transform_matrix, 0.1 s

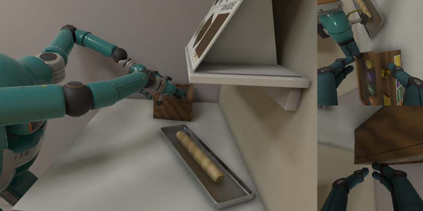R 601 400 953, 55 71 -45, -79 62 0, 6, tips 0 -12 145, 12 12 147, -12 11 147. L 476 422 961, 78 -21 -59, -58 14 -80, 79, tips 0 50 145, 12 -47 147, -12 -47 147. Base. Camera 648 -545 1269, -15 92 -37, 99 16 2
right matrix: -0.276 -0.788 0.550 0.601 -0.351 0.615 0.706 0.400 -0.895 0.002 -0.446 0.953; gripper: 0.006; thumb: 0.000 -0.012 0.145; index: 0.012 0.012 0.147; middle: -0.012 0.011 0.147
left matrix: -0.249 -0.577 0.778 0.476 -0.968 0.140 -0.207 0.422 0.011 -0.805 -0.594 0.961; gripper: 0.079; thumb: 0.000 0.050 0.145; index: 0.012 -0.047 0.147; middle: -0.012 -0.047 0.147
base: 0.000 0.000 0.000

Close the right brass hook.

right matrix: -0.286 -0.786 0.548 0.601 -0.369 0.618 0.694 0.397 -0.884 -0.004 -0.467 0.939; gripper: 0.009; thumb: 0.000 -0.012 0.146; index: 0.012 0.016 0.149; middle: -0.012 0.011 0.146
left matrix: -0.251 -0.577 0.778 0.478 -0.968 0.141 -0.207 0.432 0.010 -0.805 -0.593 0.965; gripper: 0.076; thumb: 0.000 0.047 0.146; index: 0.012 -0.046 0.147; middle: -0.012 -0.046 0.147
